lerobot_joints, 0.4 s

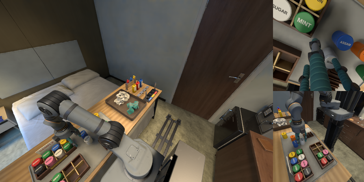R joints -3 -20 47 103 -8 35 -57, 564 161 133, -1 0 -100, 95 -32 -1, 68. Torso joints 847. Base. Camera -9 101 910, 46 -61 -65, -79 -61 0
{"j1.pos": -3.4, "j2.pos": -19.9, "j3.pos": 47.2, "j4.pos": 103.2, "j5.pos": -8.3, "j6.pos": 34.6, "j7.pos": -57.1, "grip.pos": 53, "t1.pos": 846.8, "forward.pos": 0.0, "left.pos": 0.0, "turn_left.pos": 0.0}

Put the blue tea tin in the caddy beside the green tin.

{"j1.pos": 1.0, "j2.pos": -15.6, "j3.pos": 53.4, "j4.pos": 92.5, "j5.pos": -10.3, "j6.pos": 39.6, "j7.pos": -66.6, "grip.pos": 53, "t1.pos": 846.8, "forward.pos": 0.0, "left.pos": 0.2, "turn_left.pos": 0.0}
